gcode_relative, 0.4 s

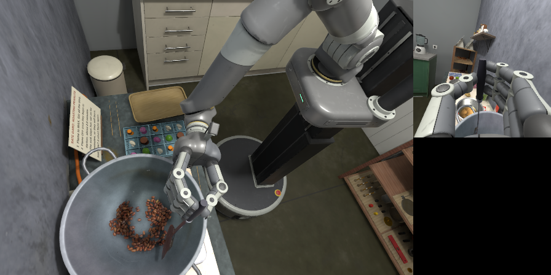R 542 409 481, 13 98 13, 97 -16 20, 10, tips 0 -19 176, 30 15 177, 0 14 177, -30 13 177. Base. Camera 615 505 950, -21 -47 -86, -98 11 18

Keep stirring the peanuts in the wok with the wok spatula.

G91 G1 X-6.0 Y2.4 Z1.7 A4.2 B0.5 C0.3 S0.0
